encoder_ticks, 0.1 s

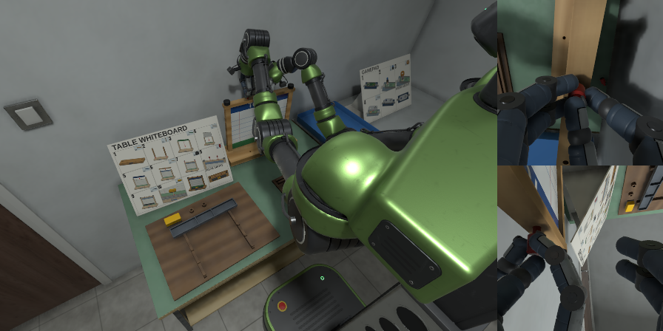R joints -4 43 94 29 -82 -141, 715 -16 335, 7 76 -64, -100 9 -1, 64, tips 0 -41 145, 12 40 146, -12 40 147. L joints -21 65 60 -11 -89 -165, 760 -14 319, -4 0 -100, 100 -3 -4, 5, tips 0 12 146, 12 -10 146, -12 -10 146. Torso joints 539. Base. Camera -41 460 874, 58 -35 -73, -51 -86 1
1999,2543,3113,2374,1118,447,64,0,-41,145,12,40,146,-12,40,147,1812,2792,2733,1918,1030,172,5,0,12,146,12,-10,146,-12,-10,146,539,0,0,2048

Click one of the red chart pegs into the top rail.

1998,2536,3113,2374,1123,445,65,0,-41,145,12,41,146,-12,41,147,1812,2791,2730,1918,1032,173,0,0,4,143,12,-4,144,-12,-5,144,539,0,0,2048
